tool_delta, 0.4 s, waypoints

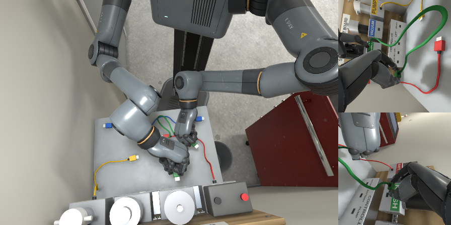R 17 574 40, 7 79 -61, 99 -13 -5, 6, tips 17 31 123, 25 62 124, 6 45 64, -14 43 57. L 80 677 153, 48 76 -43, 55 13 83, 6, tips 14 -31 124, 25 -62 126, 6 -45 63, -14 -43 57. Base. Camera 792, -1 93 37, 100 1 0

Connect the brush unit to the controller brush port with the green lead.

R509492528502508502494t503513496i499487495m500500499r500500500 L500500500500500500494t503490498i499511497m500500500r500500500 B500500500
